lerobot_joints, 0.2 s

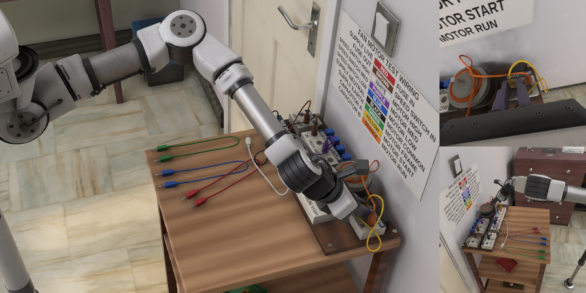R joints 5 104 115 90 126 60 85, 783 -441 879, 68 -21 -70, -30 -95 -1, 16. Torso joints 623. Base. Camera 80 -944 1802, 41 61 -68, 83 -56 -1
{"j1.pos": 4.9, "j2.pos": 103.5, "j3.pos": 114.6, "j4.pos": 89.7, "j5.pos": 125.7, "j6.pos": 60.5, "j7.pos": 85.2, "grip.pos": 15, "t1.pos": 622.7, "forward.pos": 0.0, "left.pos": 0.0, "turn_left.pos": 0.0}

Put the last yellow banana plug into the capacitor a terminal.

{"j1.pos": 4.9, "j2.pos": 103.6, "j3.pos": 114.6, "j4.pos": 89.7, "j5.pos": 125.7, "j6.pos": 60.5, "j7.pos": 85.2, "grip.pos": 0, "t1.pos": 622.7, "forward.pos": 0.0, "left.pos": 0.0, "turn_left.pos": 0.0}
